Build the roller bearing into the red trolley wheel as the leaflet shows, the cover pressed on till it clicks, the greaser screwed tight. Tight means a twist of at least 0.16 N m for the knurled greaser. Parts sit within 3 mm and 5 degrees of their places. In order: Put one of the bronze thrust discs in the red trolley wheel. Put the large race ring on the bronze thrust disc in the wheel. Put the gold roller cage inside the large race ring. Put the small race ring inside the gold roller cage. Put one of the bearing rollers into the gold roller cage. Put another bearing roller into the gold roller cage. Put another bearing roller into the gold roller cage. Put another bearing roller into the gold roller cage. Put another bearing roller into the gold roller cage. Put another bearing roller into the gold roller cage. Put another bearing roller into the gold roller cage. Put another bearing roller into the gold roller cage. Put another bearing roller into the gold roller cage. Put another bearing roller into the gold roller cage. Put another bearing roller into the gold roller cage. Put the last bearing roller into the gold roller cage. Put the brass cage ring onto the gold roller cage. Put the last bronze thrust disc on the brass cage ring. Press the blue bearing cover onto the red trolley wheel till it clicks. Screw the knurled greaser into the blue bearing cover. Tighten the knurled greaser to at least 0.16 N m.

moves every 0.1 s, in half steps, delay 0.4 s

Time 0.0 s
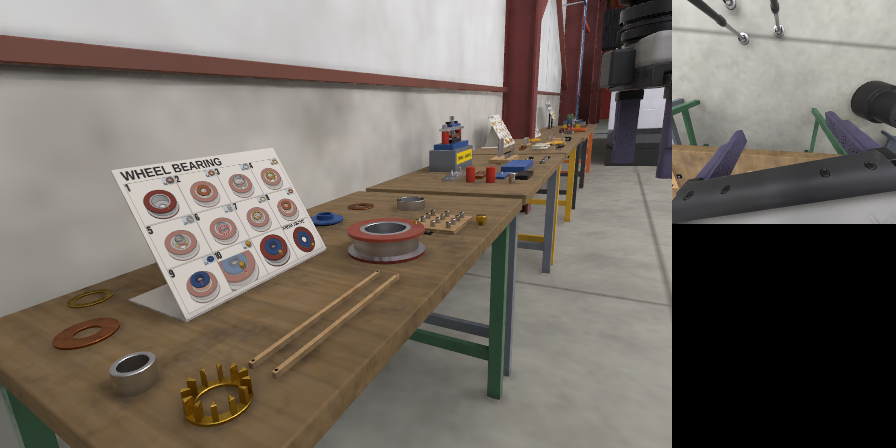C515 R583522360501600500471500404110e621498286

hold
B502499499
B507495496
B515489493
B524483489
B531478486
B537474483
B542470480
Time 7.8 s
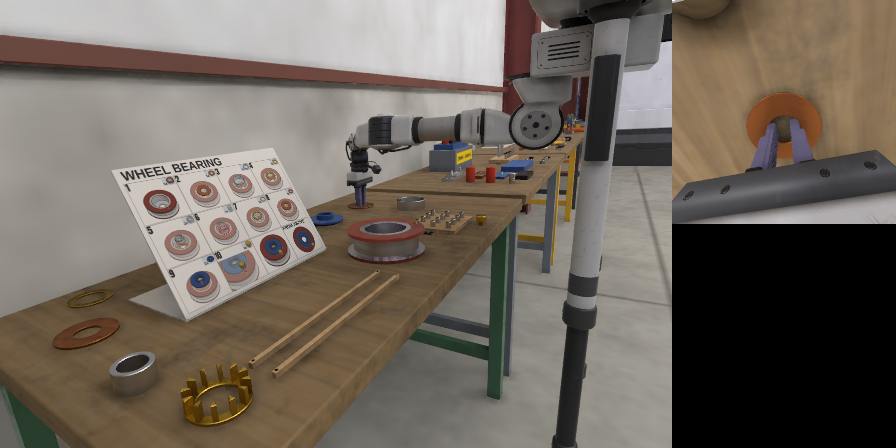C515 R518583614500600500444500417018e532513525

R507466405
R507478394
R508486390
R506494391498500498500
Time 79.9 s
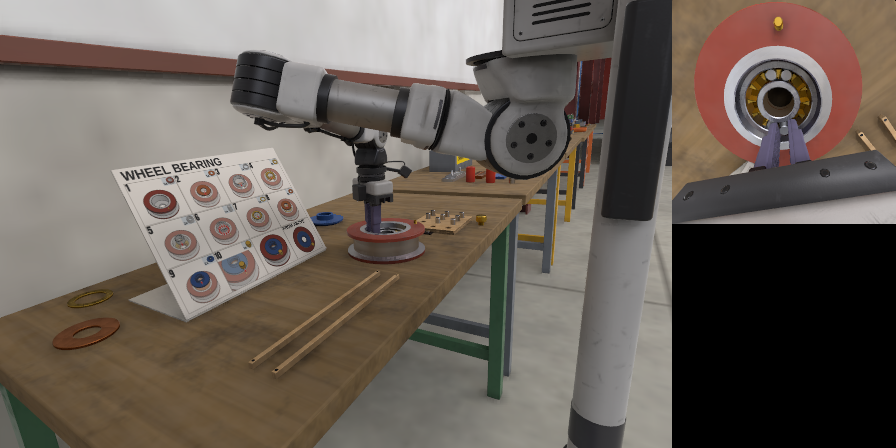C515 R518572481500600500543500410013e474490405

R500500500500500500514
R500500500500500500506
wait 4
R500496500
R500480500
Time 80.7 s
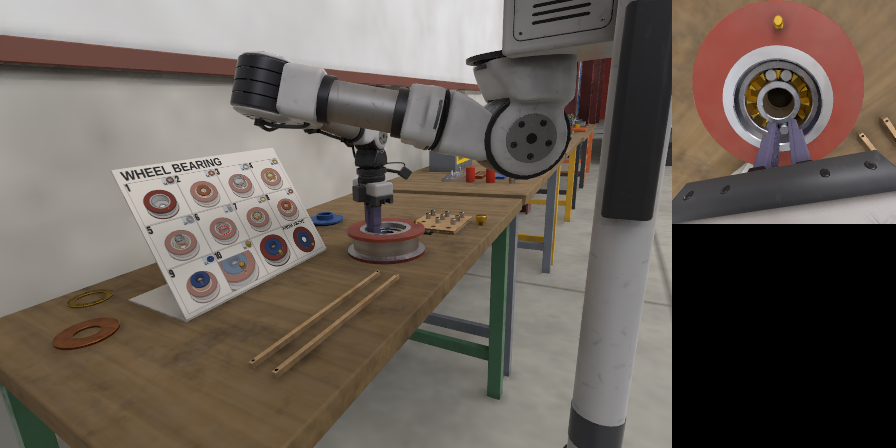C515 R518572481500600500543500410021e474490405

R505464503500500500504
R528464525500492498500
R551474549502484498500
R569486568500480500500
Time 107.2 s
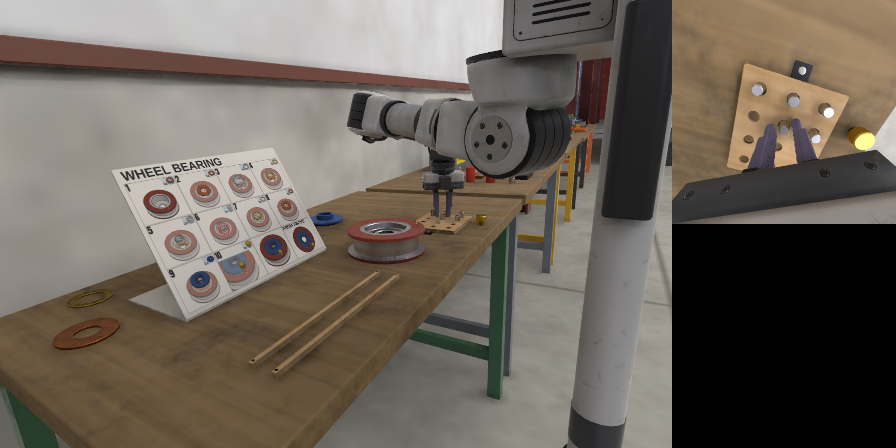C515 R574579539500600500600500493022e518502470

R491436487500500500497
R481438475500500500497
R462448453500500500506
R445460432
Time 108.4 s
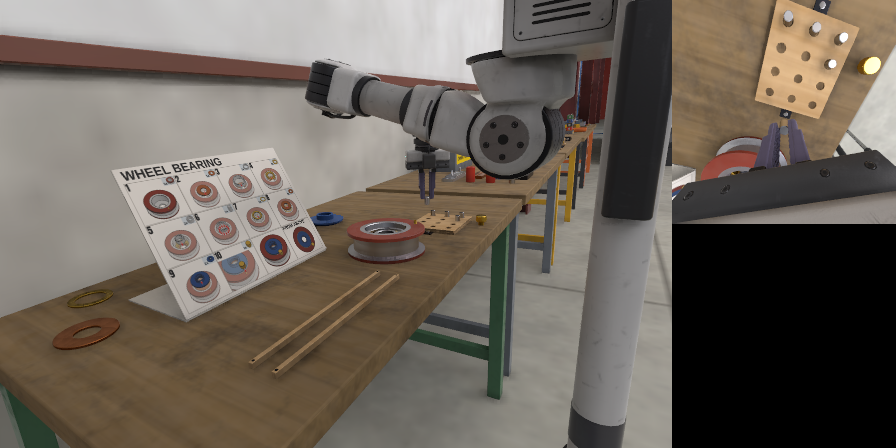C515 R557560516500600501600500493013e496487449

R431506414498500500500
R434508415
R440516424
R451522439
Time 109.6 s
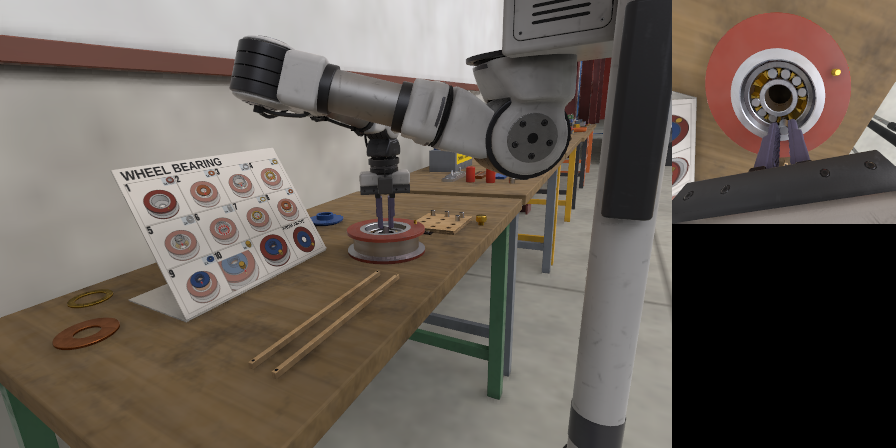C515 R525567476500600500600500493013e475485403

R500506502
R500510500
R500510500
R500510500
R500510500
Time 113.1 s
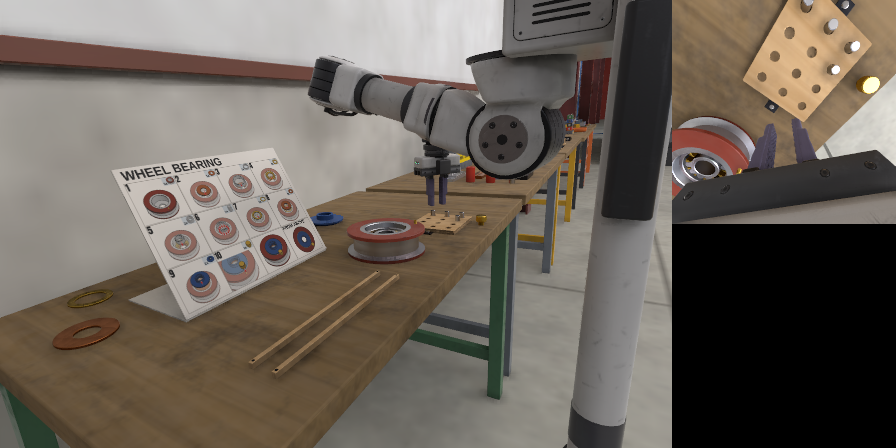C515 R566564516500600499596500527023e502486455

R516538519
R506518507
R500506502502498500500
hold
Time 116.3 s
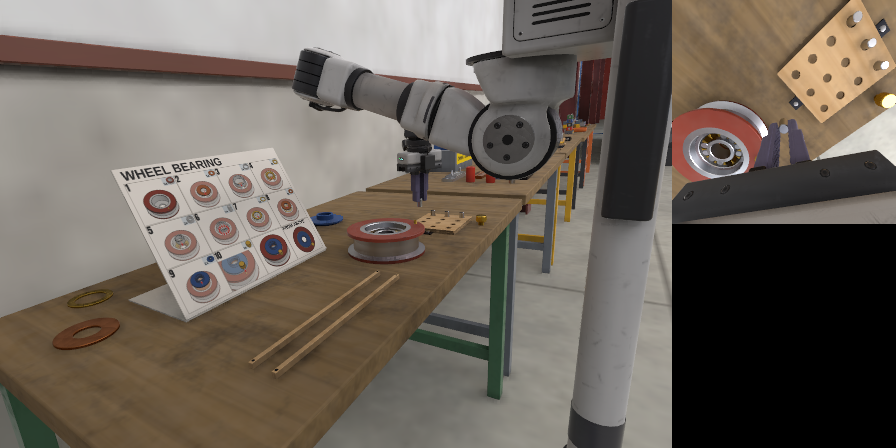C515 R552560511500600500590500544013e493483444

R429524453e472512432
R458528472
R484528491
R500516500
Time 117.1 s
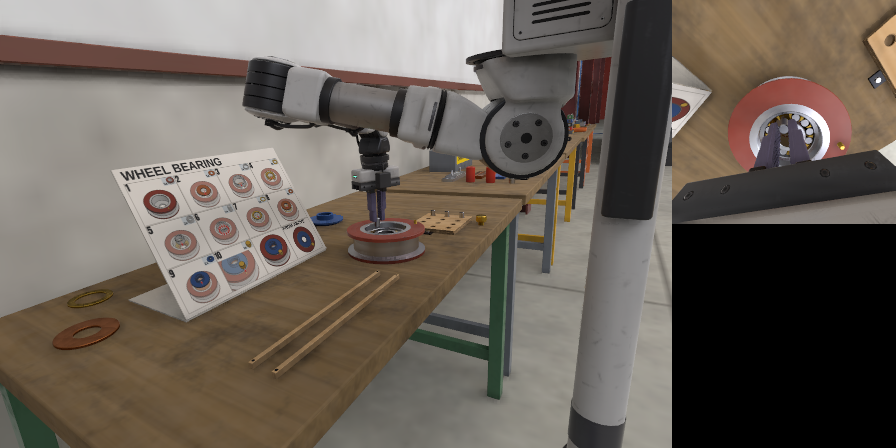C515 R522567492501600500590499544013e476490415

R500502500
R500506502
R500510502
R500510502
R500510500
R500510500
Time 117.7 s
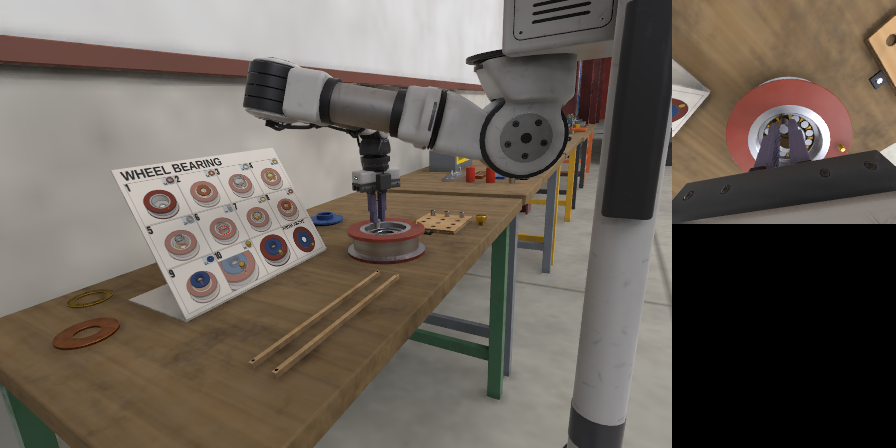C515 R522567492500600500590499544013e476490416

R500510500
R500510500
R500510500
R500510500
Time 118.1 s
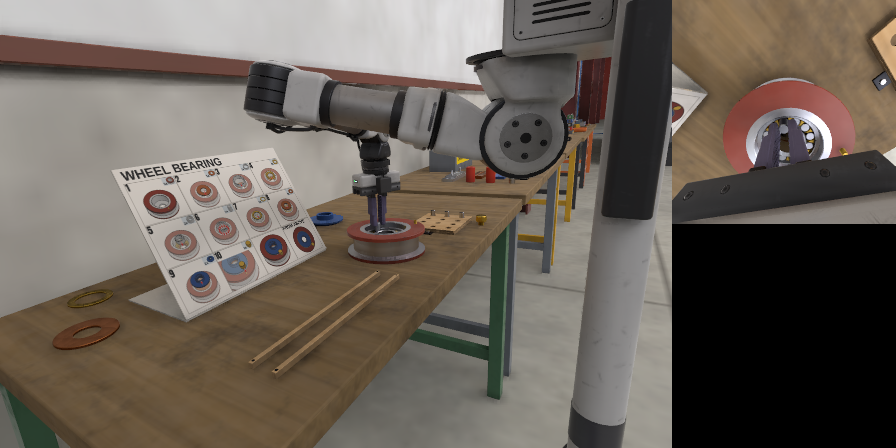C515 R522570492500600500590499544013e476491416

R500506500
hold
hold
R500500500500500500514
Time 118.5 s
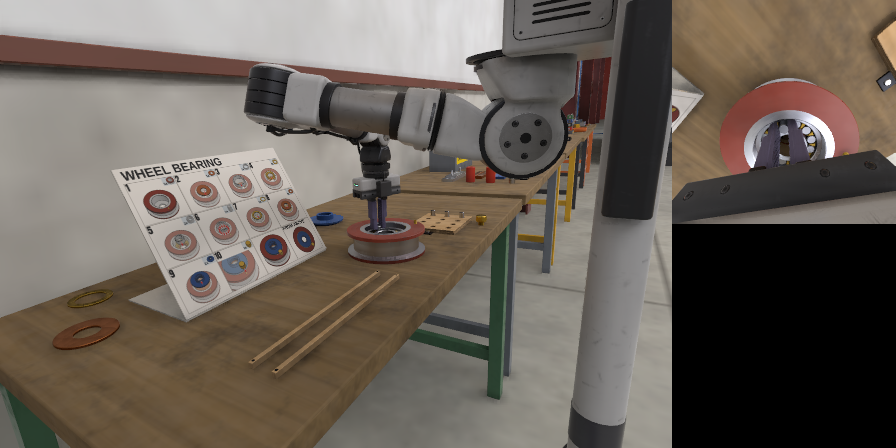C515 R522572492500600500590499544013e476492417

R500500500500500500506
hold
hold
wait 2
R500490500
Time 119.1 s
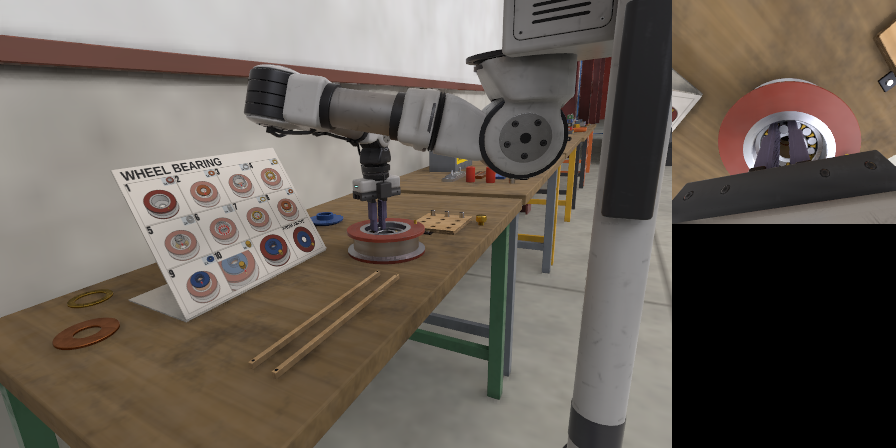C515 R522572492500600500590499544017e476493417

R500470500
R511462514500500500504
R532468536
R551478561
R561486577
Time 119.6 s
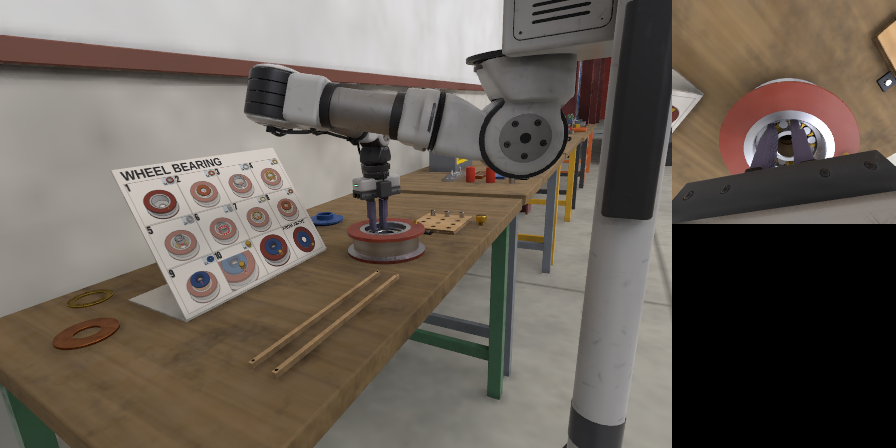C515 R522571492500600500590499544019e476493417

R566492585
R568496584502500500500
R570498584
R568498584
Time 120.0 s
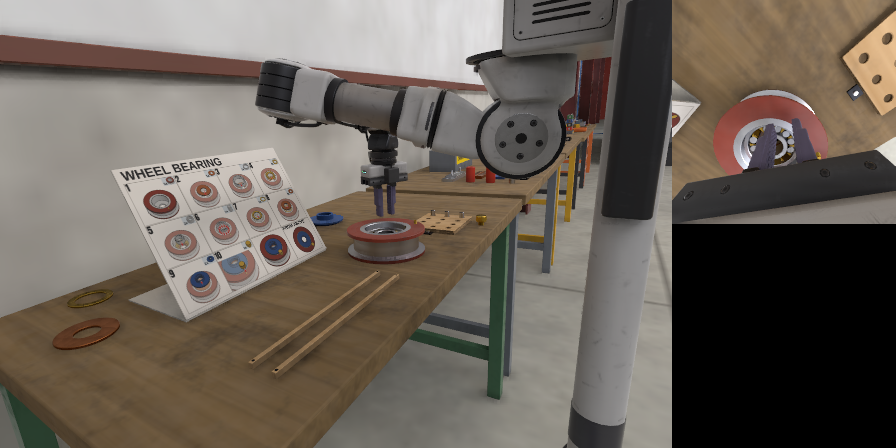C515 R529565502500600500590500543023e479490424

R569500586
R569502586
R568504584
R566508585
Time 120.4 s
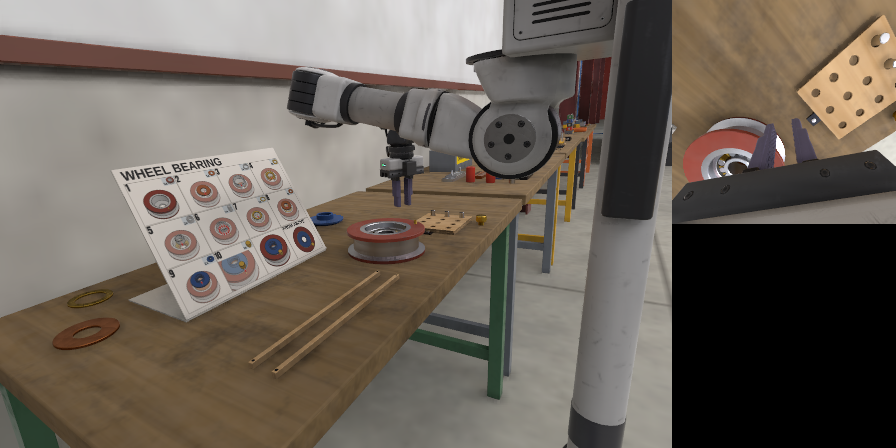C515 R543564519500600500590500543023e490491444

R566516583
R561528579
R550538563
R531544541
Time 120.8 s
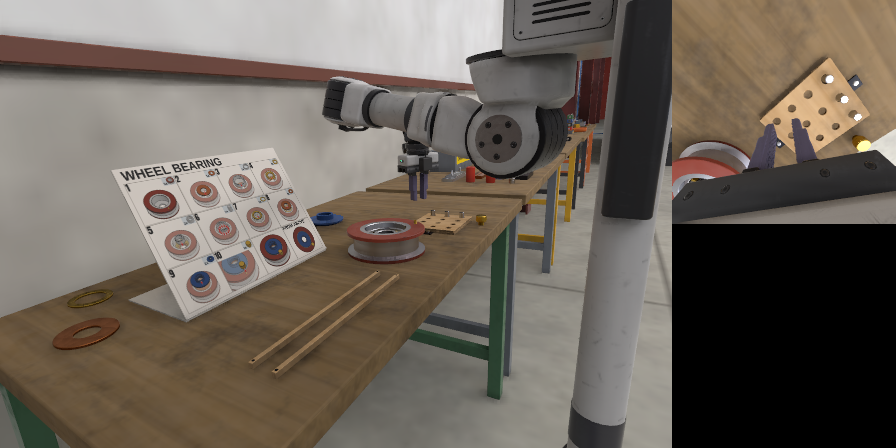C515 R558565537500600500590500544023e505495461

R512536520
R502518508
hold
R500500500
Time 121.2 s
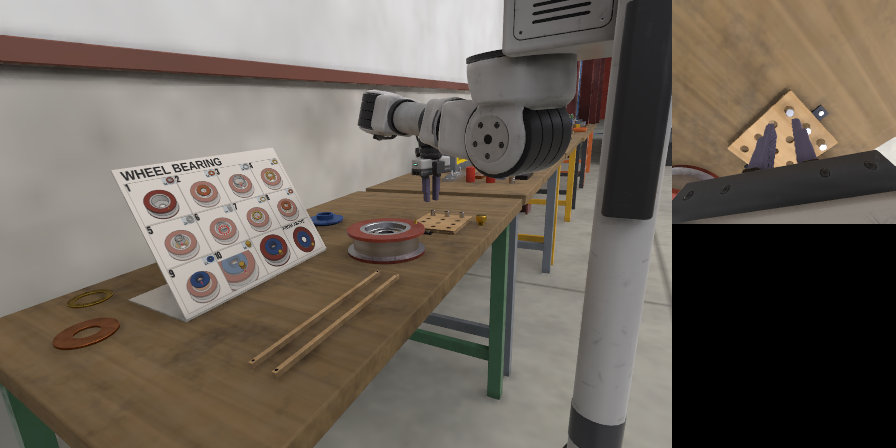C515 R570571552500600499590500543023e524501473

hold
R500504500
R500512502
R500520502
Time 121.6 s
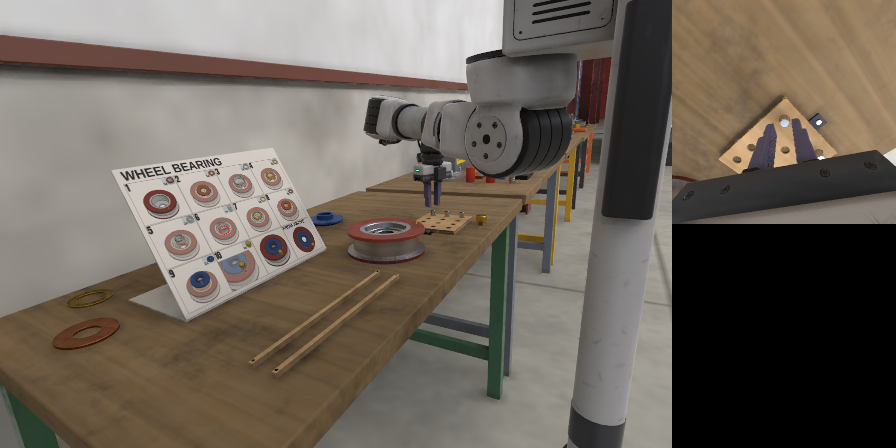C515 R571575553500600500590500544023e527504475

R500524502
R500520500
hold
hold
R500500500500500500487
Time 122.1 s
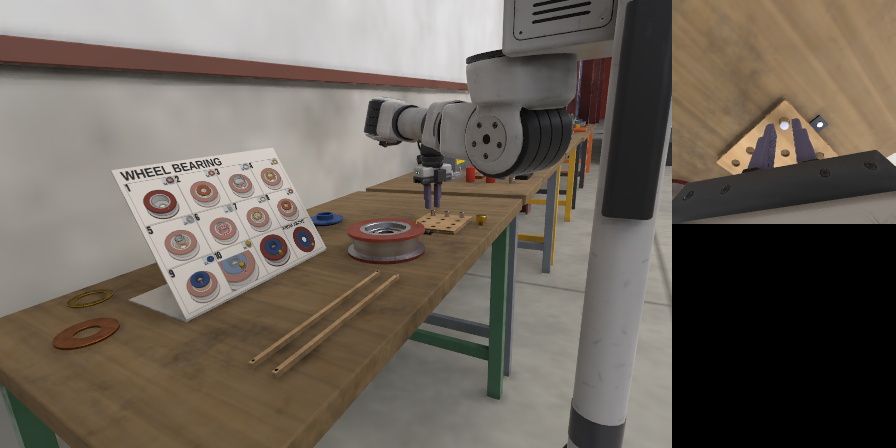C515 R571577553500600500590500544023e527505475

hold
hold
hold
R500496500
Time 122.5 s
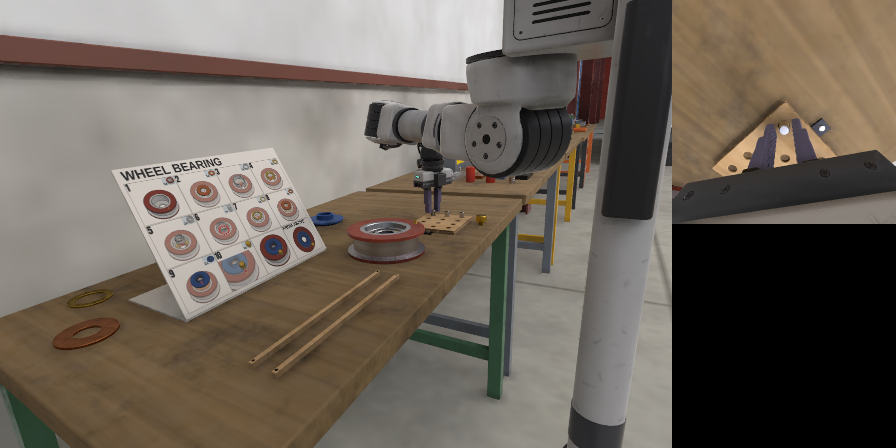C515 R571579553500600500590500543023e527507475

R500472500
R500446498
R493436487
R487440474
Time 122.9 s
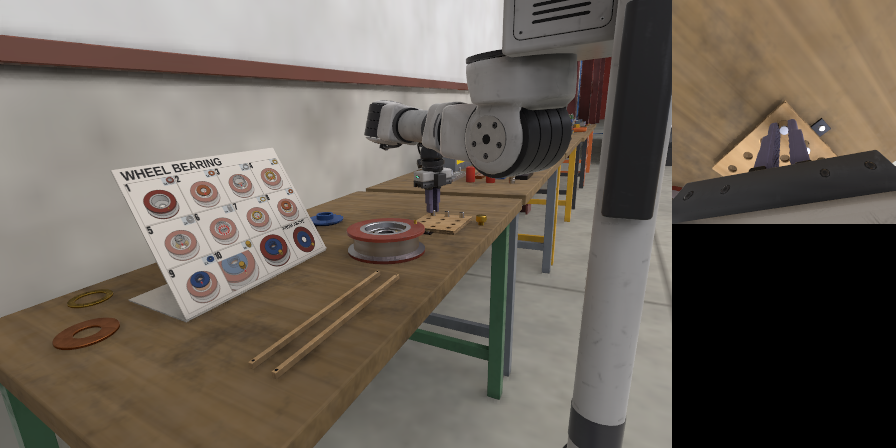C515 R571579553500600500590500543013e527507475

R472450451
R461460428
R452472414
R451484410
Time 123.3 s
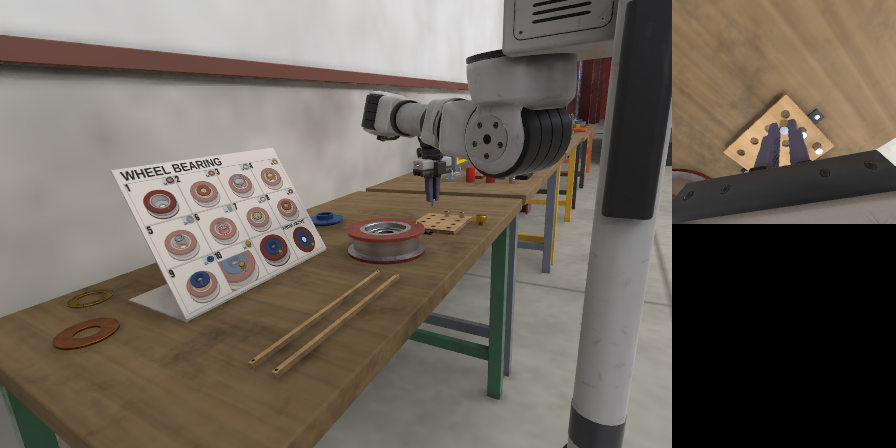C515 R570569552500600500590500543013e526502474

R451492408498500500500
R448498406
R448500406
R449502408
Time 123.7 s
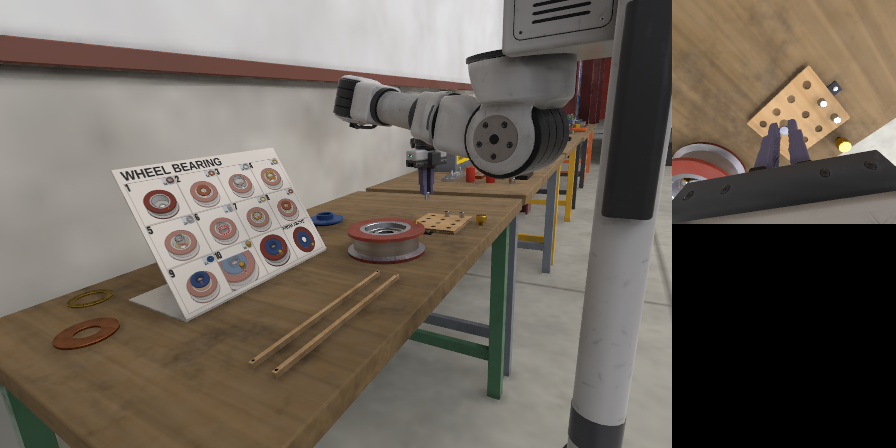C515 R561561537500600501590499543013e511494465

R451502408e441492422
R450502406e444494415
R448502406e450494412
R448504406498500500500
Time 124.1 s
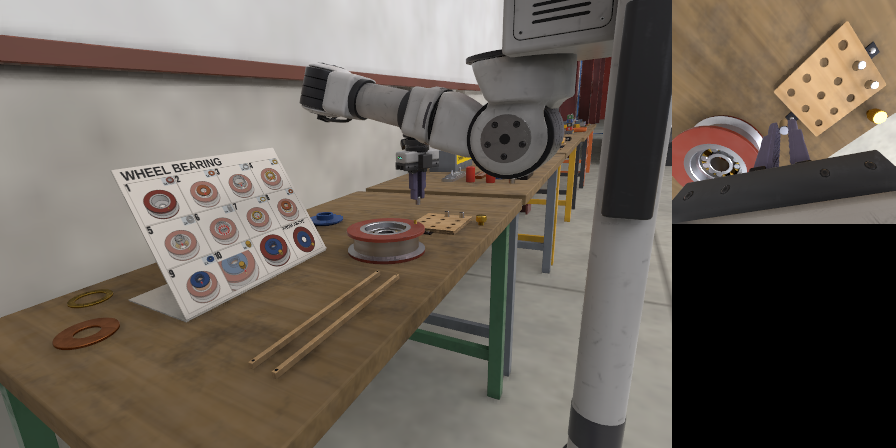C515 R551560517500600501590500543013e496489450

R449506408
R451508410
R455516419
R464522434
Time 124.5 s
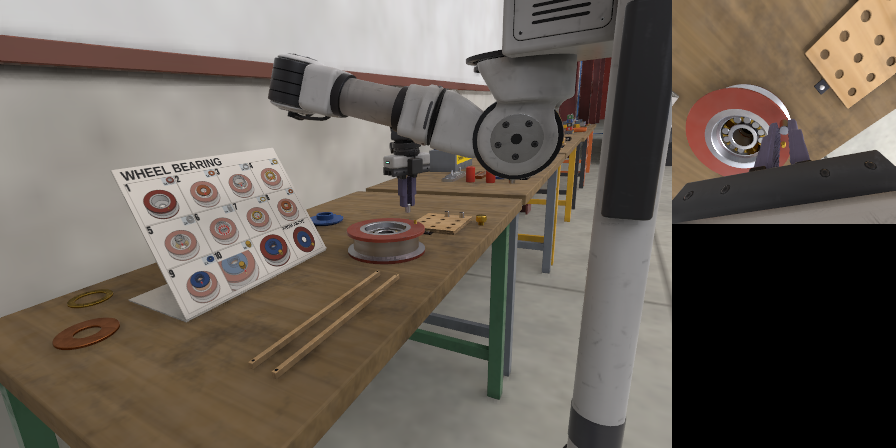C515 R540560498500600501590500543013e484487432

R480526461
R491526487498500500500
R500518500
hold
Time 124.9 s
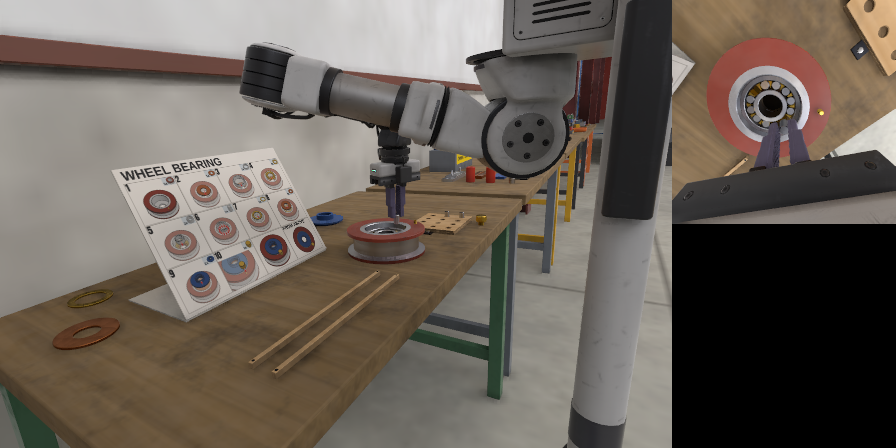C515 R531563480500600501590500543013e476486412

hold
hold
R498500500
R498502500
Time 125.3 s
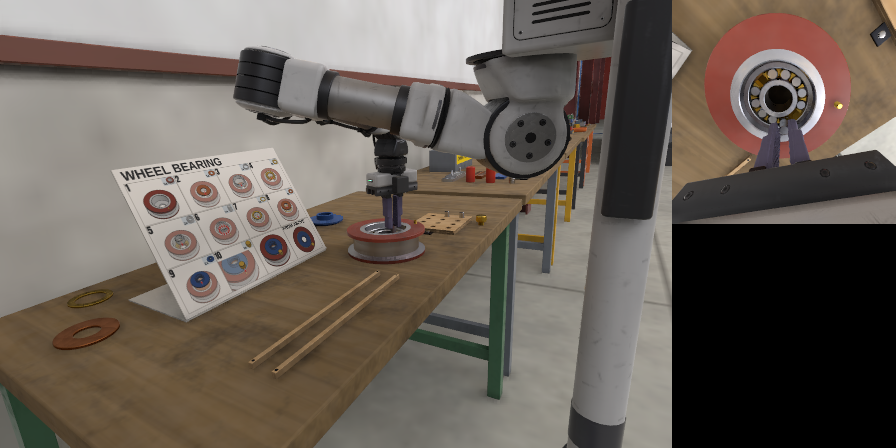C515 R529567477500600500590500543013e475488407

R498506500
R500510502502500498500
R500510502
R500510500500500500500
R500510498
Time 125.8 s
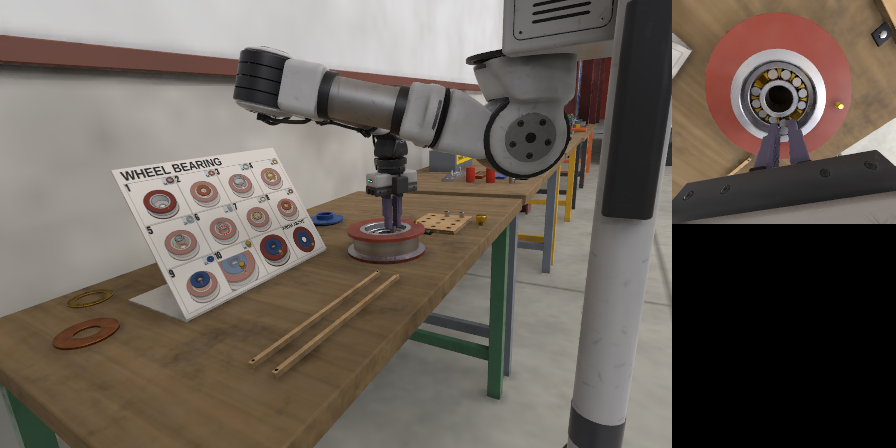C515 R529567477500600500590500543013e475488407

R500512500
R500512500
R500510500
R500508500
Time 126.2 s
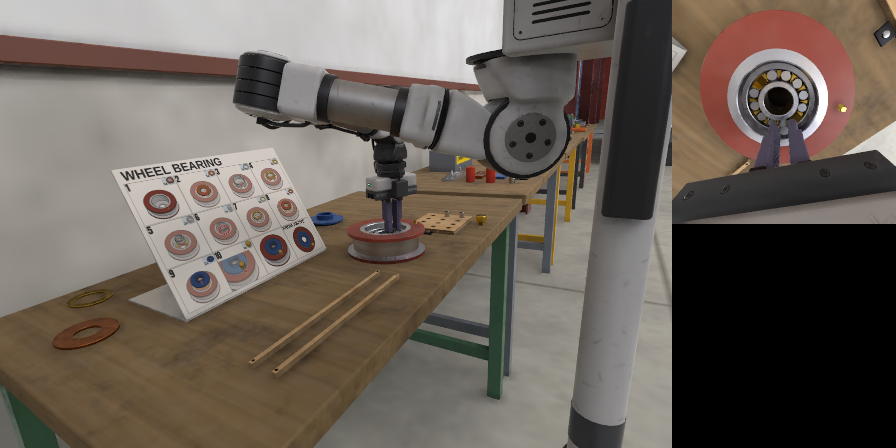C515 R529569477501600501590499543013e474489407

hold
hold
hold
R500500500500500500506
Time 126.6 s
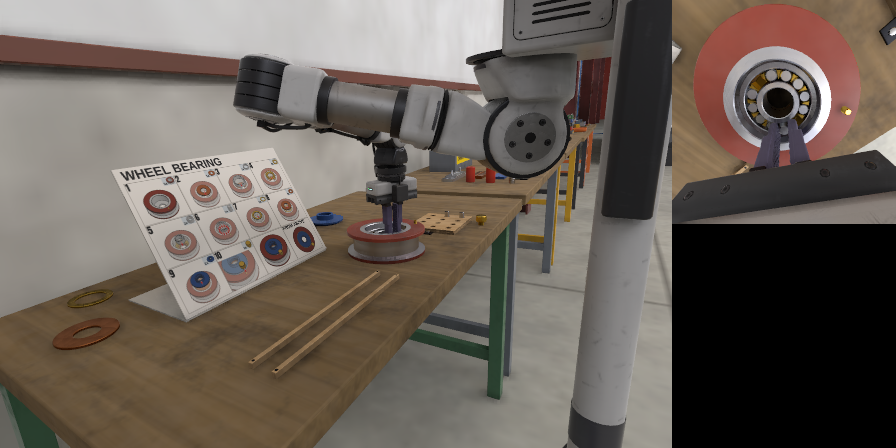C515 R529572477500600501590499543013e474490408

hold
hold
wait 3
R500490500
R500470500
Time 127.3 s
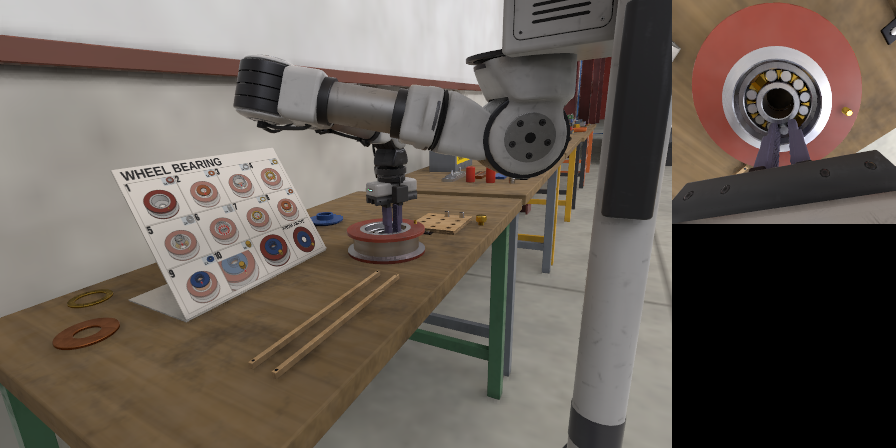C515 R529572477500600501590499543019e474491408

R511462512500498500504
R528468537500492500500
R547480562500486500500
R557490578500484500500
R562494583500484500500
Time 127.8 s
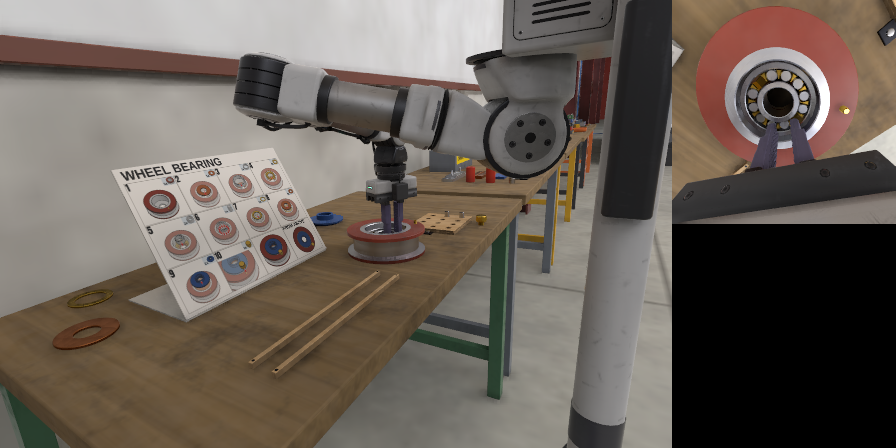C515 R529569477501600501590499543019e475489407

R562496585500482500500
R562496585502482500500
R562498585502482500500
R562498585502482500500
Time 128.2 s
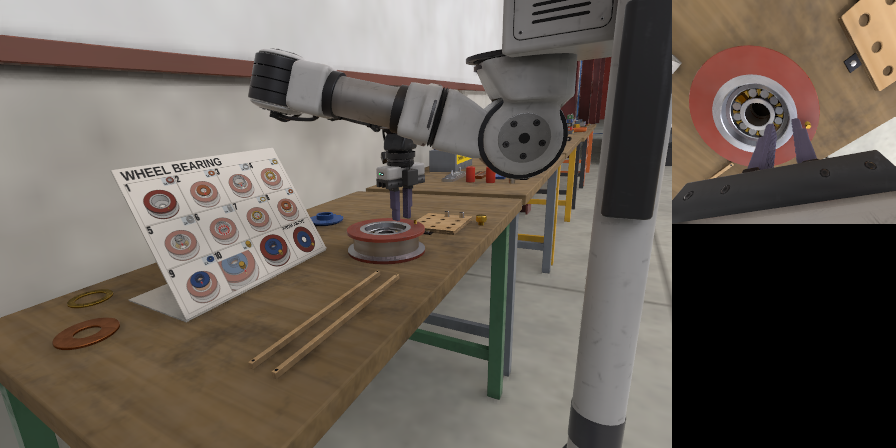C515 R537565489500600500586500551023e479487421

R562500585502484500500
R562500585502484500500
R562502585502482500500
R562504585502482500500
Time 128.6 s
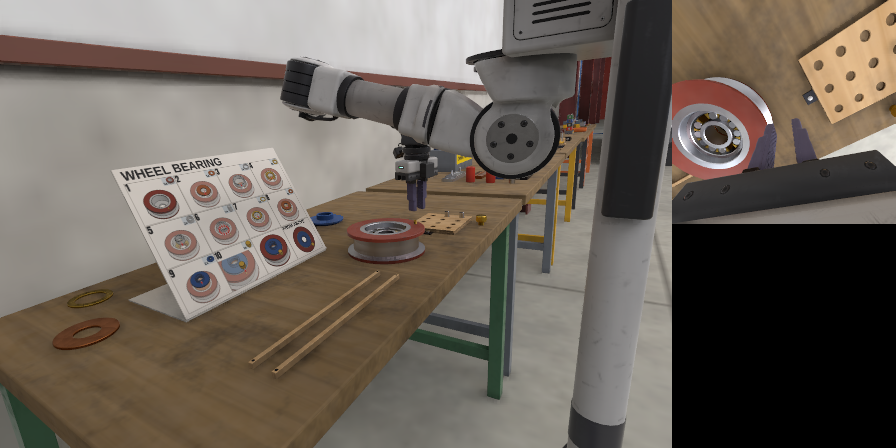C515 R550564506500600500579500562023e489488442

R562510585502482500500
R559518582502484500500
R554528577502484500500
R543536561500486500500
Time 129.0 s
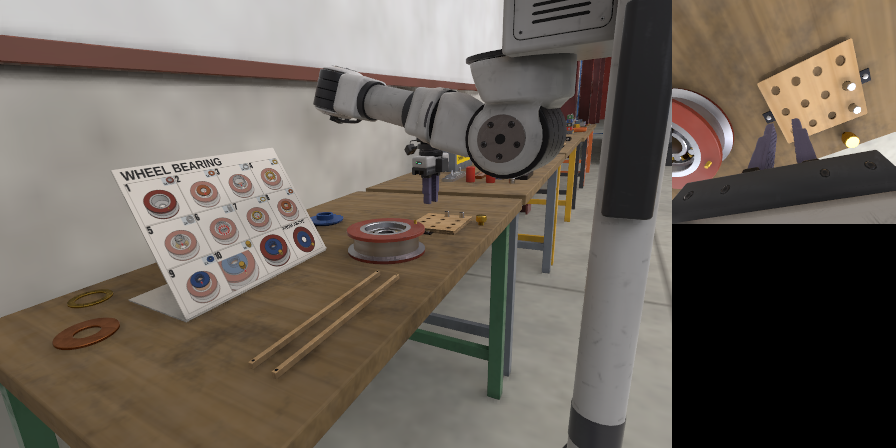C515 R564564524500600500570500571023e504490458

R526542540500488500500
R512536520502492500500
R502518508
hold
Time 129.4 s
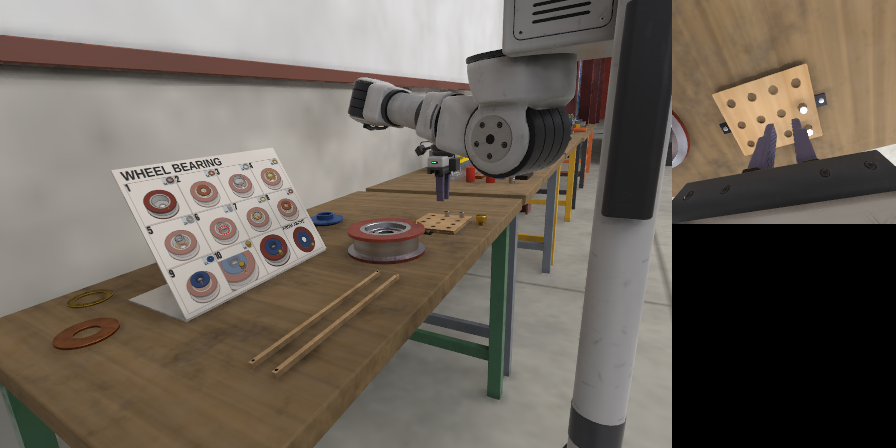C515 R576568541500600500561500579023e521496471

R498500500
hold
R500504498
R501510496
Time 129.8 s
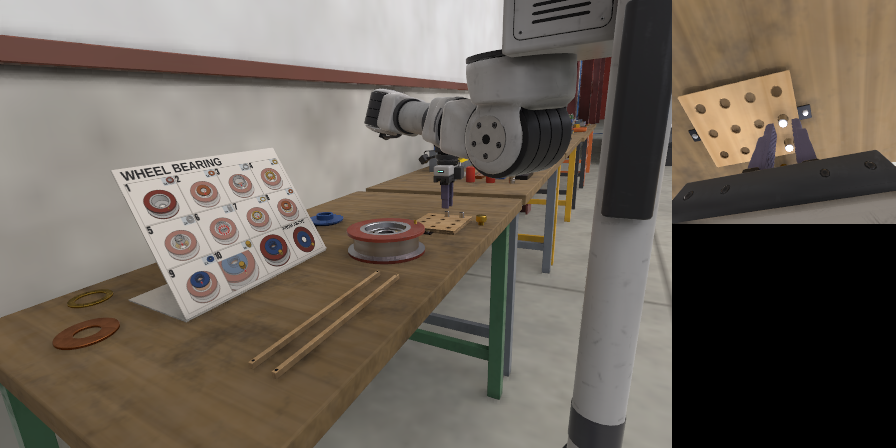C515 R580575547500600500556500583023e528501475

R503518495
R502524498
R500520500
hold
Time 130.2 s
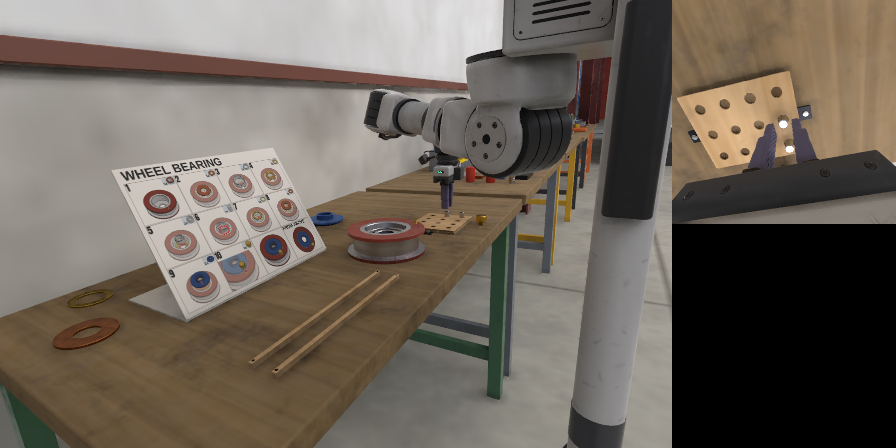C515 R580575547500600500556500583023e527501475

hold
R500500500500500500487
hold
hold
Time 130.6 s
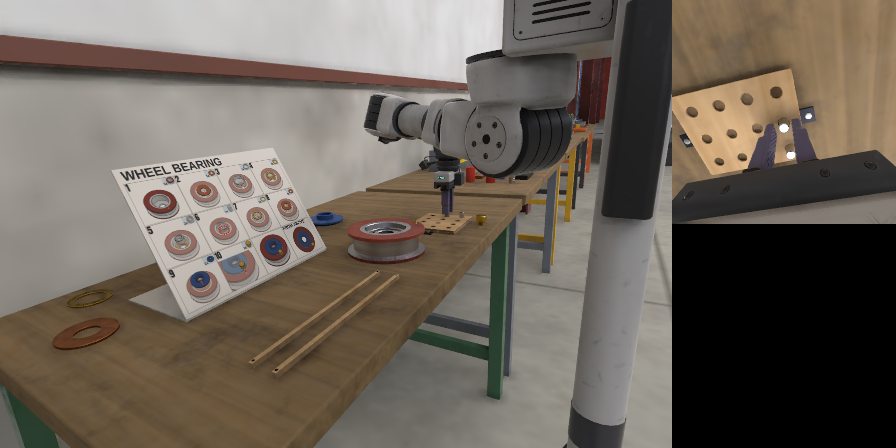C515 R580579546500600500556500583023e527503475

hold
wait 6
R500496500
R500472500
R500446498
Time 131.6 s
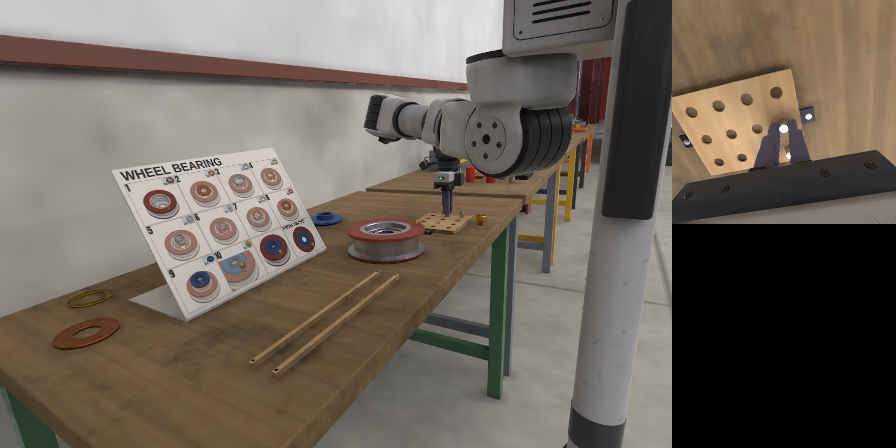C515 R580579546500600500556500583013e527503475

R489434488
R474436475
R450448455
R432460436
R420476427
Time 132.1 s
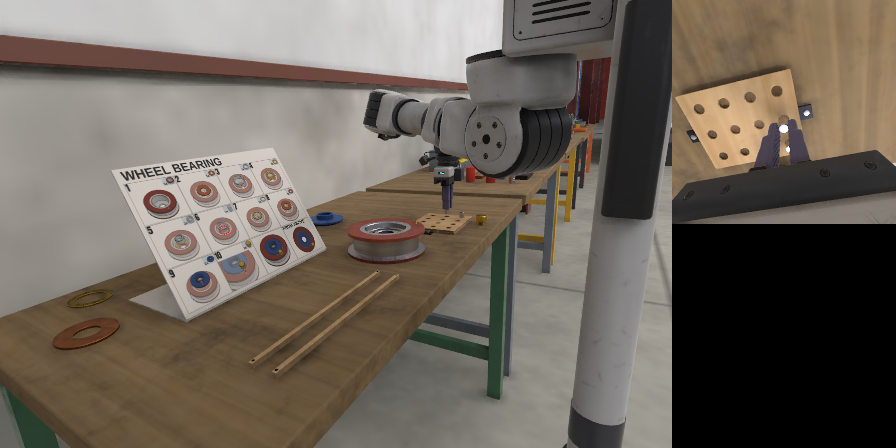C515 R580574546500600500556500583013e527500474

R417486423e413482432
R415494423
R415498421
R415500421498500500500
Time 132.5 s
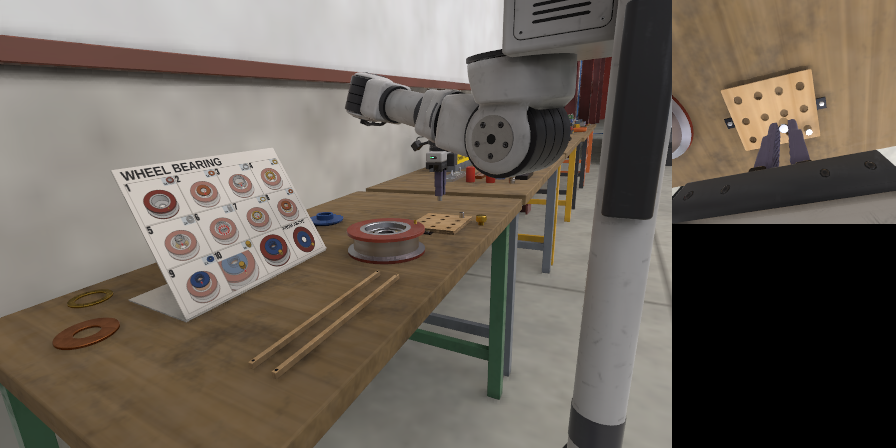C515 R571562538500600501556499583013e515492467

R415502421
R415502421
R415502421498500500500
R415506423
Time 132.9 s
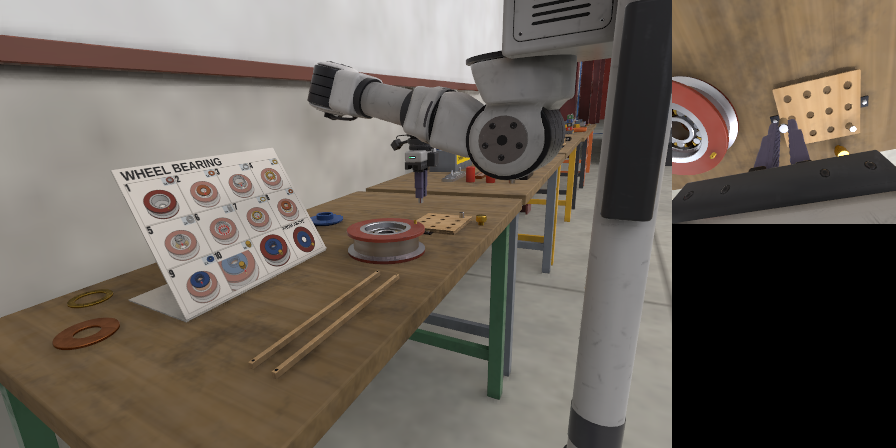C515 R553560521500600501556499583013e497488451

R417508425
R425516432
R437522443498500500500
R465528466
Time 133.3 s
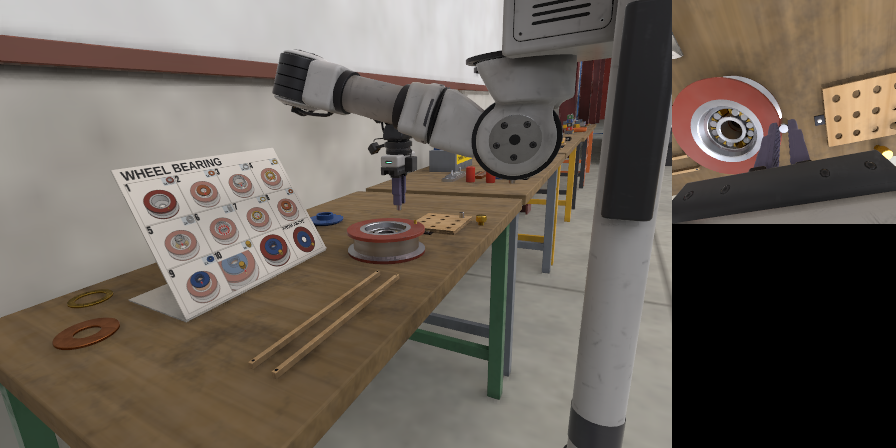C515 R536560505500600501556499583013e484485431

R487528488
R498518500
hold
hold
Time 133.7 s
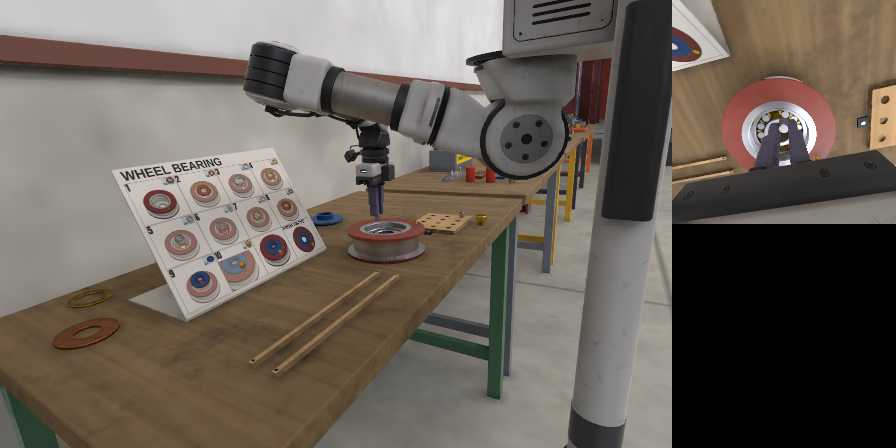C515 R520563491500600500556500583013e477485413

hold
R502502500
R502506500498500498500
R502510500
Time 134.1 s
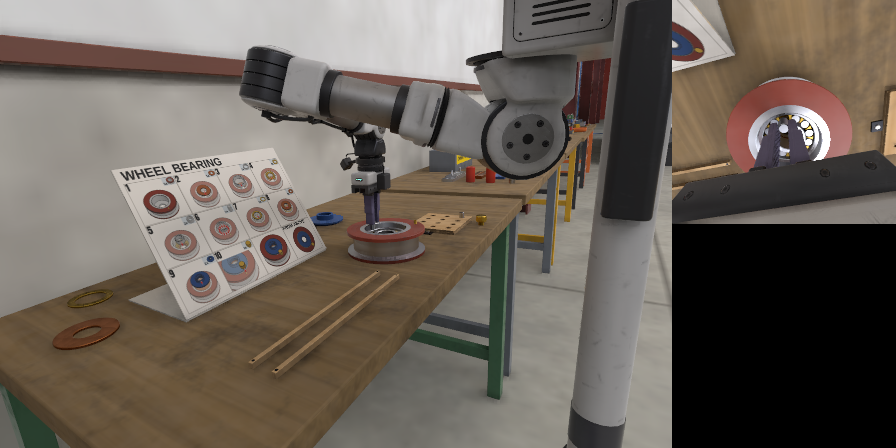C515 R518567489500600500556500583013e476487412

R500510500
R500510500
R500508500
R502512500
R502510500
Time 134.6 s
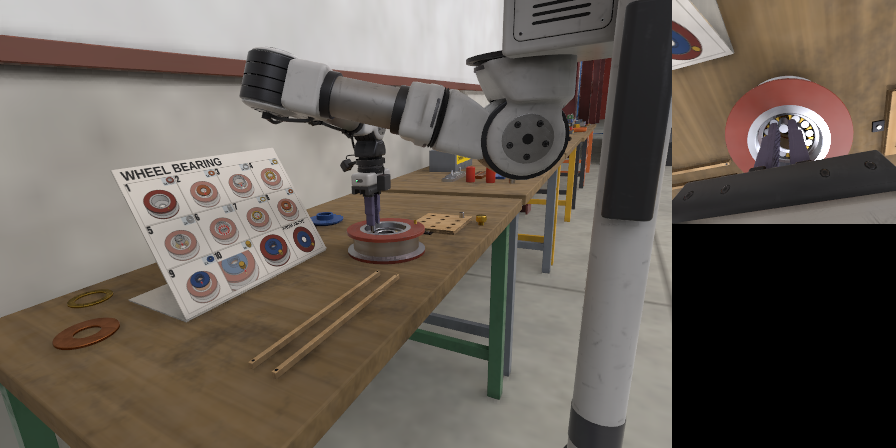C515 R519568489501600499556500583013e476488412

R502510498
R500510498
R500508500
R500504500
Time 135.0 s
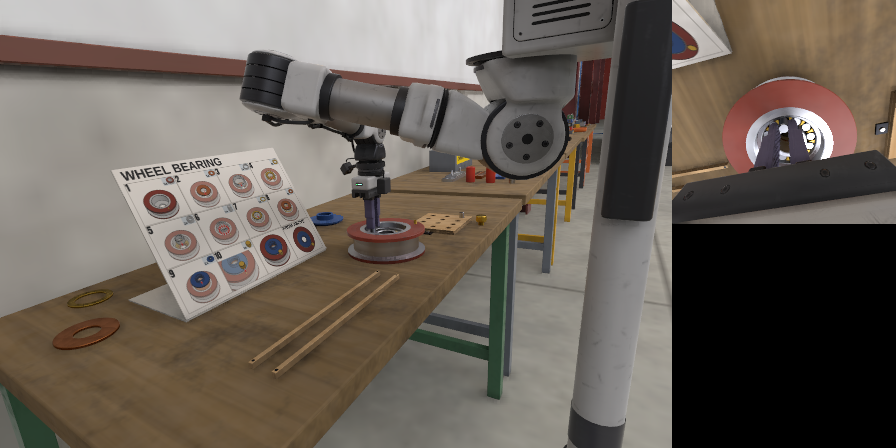C515 R519570489501600499556500583013e476489413

hold
hold
R500500500500500500515
R500500500500500500506
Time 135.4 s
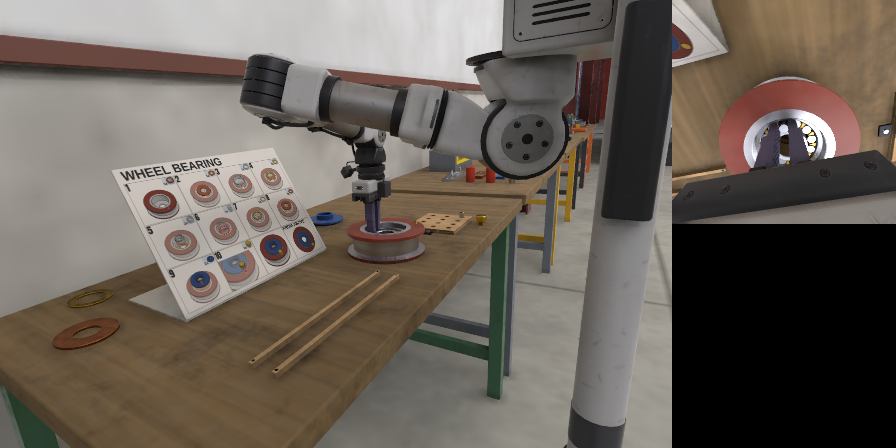C515 R519572489501600499556500583013e476490413

hold
hold
hold
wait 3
R500490500
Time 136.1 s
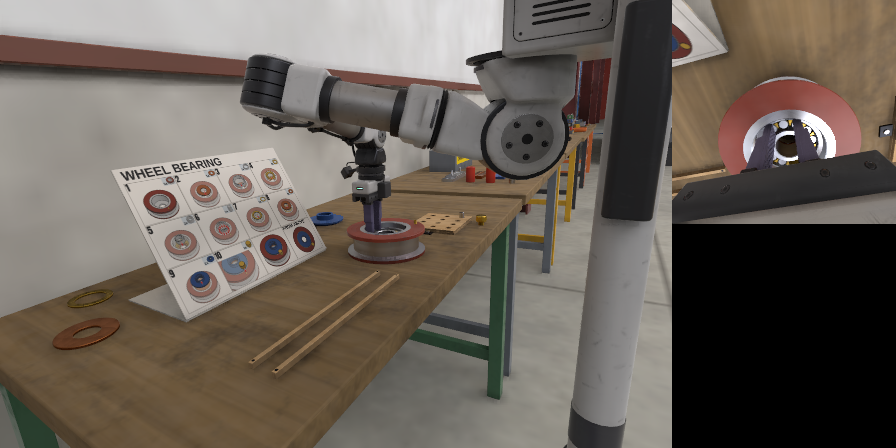C515 R519572489501600499556500583024e476490413

R500470500e501492494
R514462509500500500504
R540468529
R564480546
R579488557
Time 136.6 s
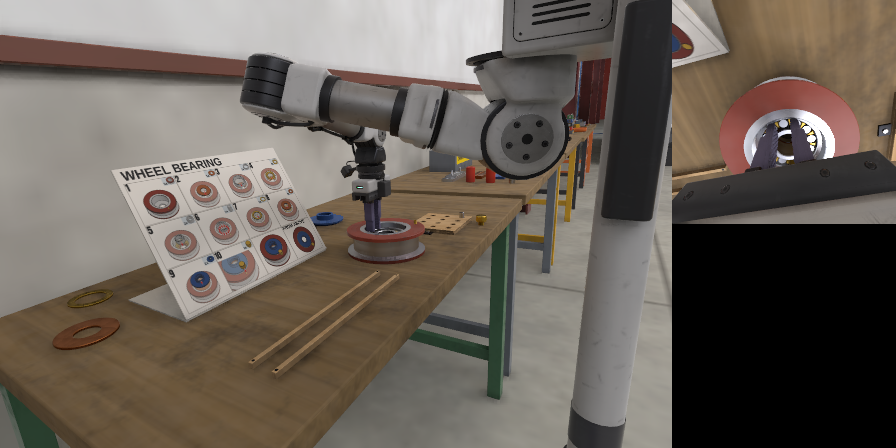C515 R519571489501600499556500583019e476489413

R584492561
R586496562502500500500
R587498564
R588500564
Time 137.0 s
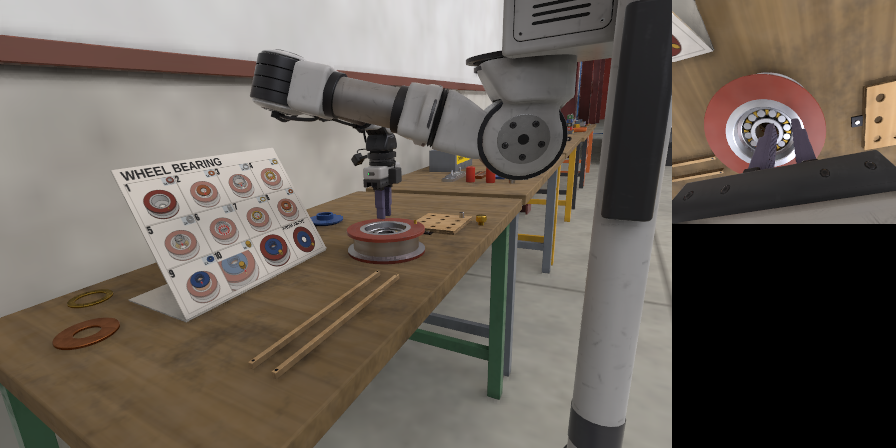C515 R528565496501600499556501583023e479487420

R588500562
R586498562
R586498562502500500500
R586502562
